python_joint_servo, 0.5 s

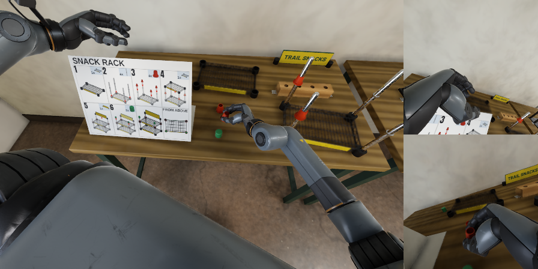R joints 33 21 -50 75 -128 21 -129, 549 160 71, -6 81 -58, 100 7 0, 18, tips 17 29 123, 25 61 125, 6 66 124, -13 41 57. L joints -58 62 60 130 115 -32 45, 434 446 371, 51 -76 -41, -83 -55 -1, 33, tips 17 -22 124, 26 -71 125, 6 -71 124, -13 -40 67. Torso joints 752. Base. Camera 111 34 642, 47 25 -85, 47 -88 0
right.servo_j([0.568, 0.362, -0.869, 1.316, -2.234, 0.359, -2.243])
right.gripper.move(0.018)
right.move_thumb(0.017, 0.029, 0.123)
right.move_index(0.025, 0.061, 0.125)
right.move_middle(0.006, 0.066, 0.124)
right.move_ring(-0.013, 0.041, 0.057)
left.servo_j([-1.018, 1.082, 1.043, 2.266, 1.998, -0.551, 0.783])
left.gripper.move(0.033)
left.move_thumb(0.017, -0.022, 0.124)
left.move_index(0.026, -0.071, 0.125)
left.move_middle(0.006, -0.071, 0.124)
left.move_ring(-0.013, -0.040, 0.067)
torso.move(0.752)
base.move(0.000, 0.000, 0.000)

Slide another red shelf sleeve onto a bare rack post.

right.servo_j([0.388, 0.628, -0.662, 1.769, -2.326, 0.563, -2.066])
right.gripper.move(0.003)
right.move_thumb(0.018, 0.040, 0.120)
right.move_index(0.024, 0.054, 0.123)
right.move_middle(0.006, 0.059, 0.122)
right.move_ring(-0.013, 0.043, 0.056)
left.servo_j([-1.019, 1.081, 1.044, 2.267, 1.997, -0.551, 0.784])
left.move_ring(-0.013, -0.040, 0.066)
